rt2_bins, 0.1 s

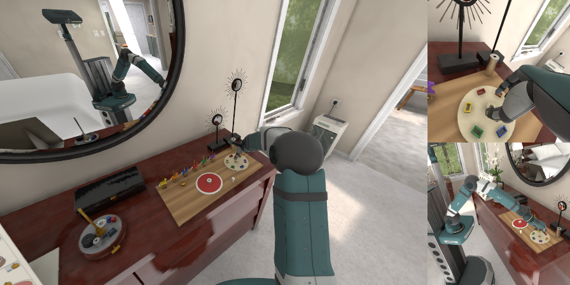R 708 43 70, 12 31 -94, 92 -39 -1, 21, tips 15 22 124, 15 72 126, 7 44 74. Base. Camera 27 173 675, 80 0 -60, 0 -100 0

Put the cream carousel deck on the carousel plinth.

0 128 128 128 128 128 128 198 128 128 128 128 128 128 128 128 128 128 128 128
